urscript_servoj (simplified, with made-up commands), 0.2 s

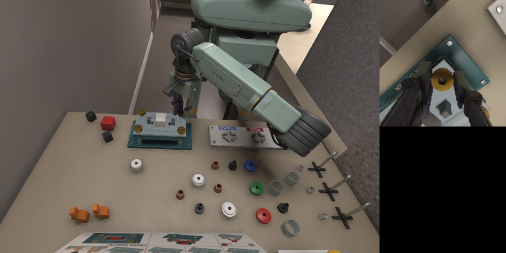R joints -16 105 52 138 51 102 -90, 349 -211 98, 0 0 -100, 67 74 0, 26. Torso joints 577. Base. Camera 862 -238 571, -68 8 -73, 2 100 9
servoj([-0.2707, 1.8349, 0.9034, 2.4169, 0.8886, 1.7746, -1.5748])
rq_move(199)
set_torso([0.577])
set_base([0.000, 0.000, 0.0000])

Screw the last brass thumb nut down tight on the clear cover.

servoj([-0.2662, 1.8254, 0.8962, 2.4184, 0.8879, 1.7833, -1.0590])
rq_move(211)
